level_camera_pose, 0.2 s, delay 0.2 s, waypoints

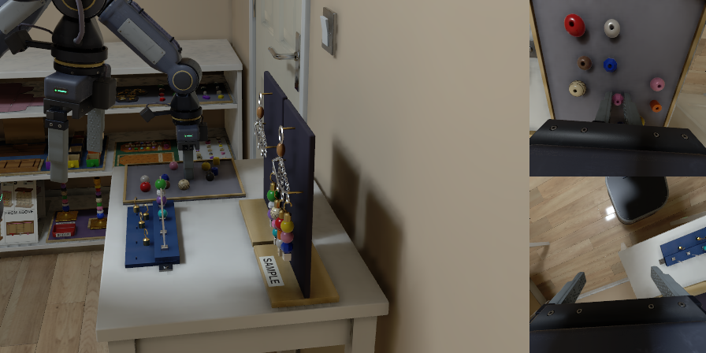R -252 326 855, -12 99 0, 14 2 99, 110. L -171 579 1426, 0 100 0, -17 0 99, 18. Base. Camera 594, 0 38 92, 100 0 0
R437581464488599500514502599110 L457645607500600500483500599018 B500500500

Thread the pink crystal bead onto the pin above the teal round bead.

R437582464 L457642607500600500483500599014 B499500500
